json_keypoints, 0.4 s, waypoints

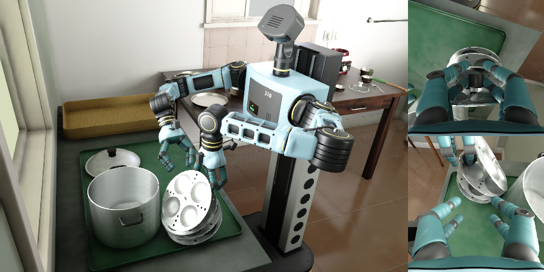R 485 73 155, 0 74 -68, 100 0 0, 50, tips 19 -33 131, 19 33 131, -19 33 131, -19 -33 131. L 450 214 159, 0 1 -100, -14 99 0, 22, tips 19 19 131, 19 -19 131, -19 -20 131, -19 20 131. Base. Camera 848 902 767, -41 -77 -49, -89 45 4
{"right": {"points": [484.9, -15.2, 236.4, 449.8, 73.0, 155.0, 520.0, 73.2, 155.2], "thumb": [18.6, -33.2, 131.3], "index": [18.6, 33.3, 131.2], "middle": [-18.6, 32.8, 130.9], "ring": [-18.6, -32.7, 131.1]}, "left": {"points": [449.3, 213.7, 278.8, 446.8, 235.1, 158.9, 452.7, 193.5, 158.7], "thumb": [18.6, 19.2, 131.1], "index": [18.6, -19.1, 130.9], "middle": [-18.6, -20.5, 131.2], "ring": [-18.6, 20.1, 131.3]}, "base": [0.0, 0.0, 0.000]}

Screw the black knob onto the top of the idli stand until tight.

{"right": {"points": [484.9, -14.9, 236.4, 449.9, 73.2, 155.0, 520.0, 73.4, 155.2], "thumb": [18.6, -33.3, 131.3], "index": [18.6, 32.1, 131.7], "middle": [-18.6, 32.3, 130.9], "ring": [-18.6, -32.3, 131.3]}, "left": {"points": [431.9, 213.2, 271.6, 429.2, 233.8, 151.5, 434.6, 192.1, 151.6], "thumb": [18.6, 19.1, 130.7], "index": [18.6, -19.4, 131.0], "middle": [-18.6, -9.9, 128.1], "ring": [-18.6, 8.6, 127.8]}, "base": [-0.1, 0.5, 0.000]}
